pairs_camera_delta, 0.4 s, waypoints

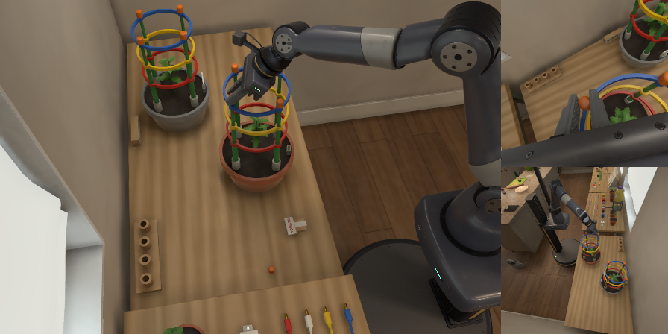R -44 -174 1085, -60 41 69, 7 -83 56, 17. Base. Camera 1213, -1 -56 -83

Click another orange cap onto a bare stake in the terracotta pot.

position x=-3 y=+9 z=+13 rotation rx=+0.1 ry=-0.2 rz=-0.1 grip=-16 | base forward=+0 left=+0 turn_left=+0.0
